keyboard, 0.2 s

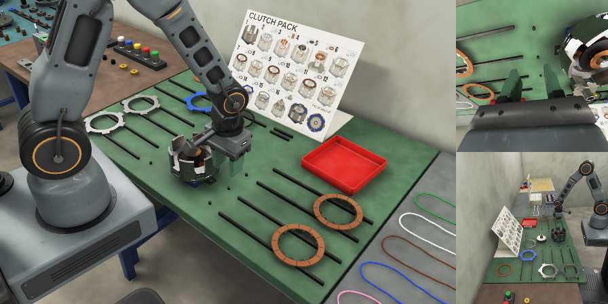R -5 598 710, 0 100 1, -74 -1 67, 42. Base. Camera 703, 0 62 78, 100 1 0

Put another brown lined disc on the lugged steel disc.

> d32 f9 s33
